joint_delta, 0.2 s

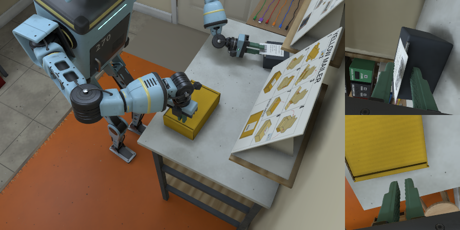R joints 115 25 -103 85 95 -80 -32, 543 -124 959, 1 0 -100, 100 2 1, 10. L joints 94 53 -120 89 -25 -67 43, 633 445 894, 93 36 -10, -9 -4 -100, 26. Torso joints 459. Base. Camera 887 -636 1951, -33 43 -84, 83 55 -4

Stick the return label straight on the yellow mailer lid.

R500500500500500500500501 L499499500499500500499500
